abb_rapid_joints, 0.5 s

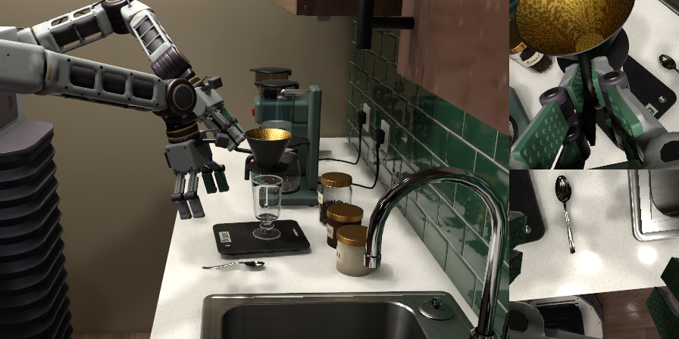R joints 124 55 -132 103 -86 62 -113, 625 -316 172, 27 -1 -96, -39 -92 -10, 112. L joints 114 16 -114 93 -112 48 -110, 686 -91 251, 65 -27 -71, -38 -92 0, 9. Torso joints 432. Camera 672 -1447 620, 4 95 -31, 100 -4 1
T_ROB_R: MoveAbsJ [124.0,54.9,-132.0,103.5,-86.3,61.9,-112.6], vmax, fine, tool0;
T_ROB_R: g_MoveTo 112.0;
T_ROB_L: MoveAbsJ [113.6,15.7,-114.0,93.1,-111.5,47.7,-110.3], vmax, fine, tool0;
T_ROB_L: g_MoveTo 9.2;
Set_torso [432.1];

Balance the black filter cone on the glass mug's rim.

T_ROB_L: MoveAbsJ [113.1,14.5,-115.0,92.5,-113.1,46.6,-108.6], vmax, fine, tool0;
T_ROB_L: g_MoveTo 0.0;
